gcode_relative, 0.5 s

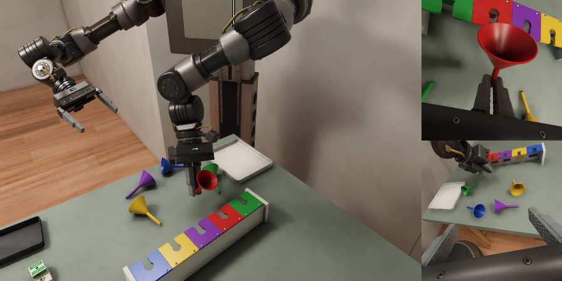R 532 -217 187, 17 85 -51, 97 -24 -7, 110. L 610 120 68, 50 27 -82, 76 -60 27, 6. Camera 1102 373 583, -77 -32 -55, -36 93 -4

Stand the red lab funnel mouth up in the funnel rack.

T2 G91 G1 X15.3 Y30.8 Z-5.7 A19.4 B-4.7 C-8.0 S0.0
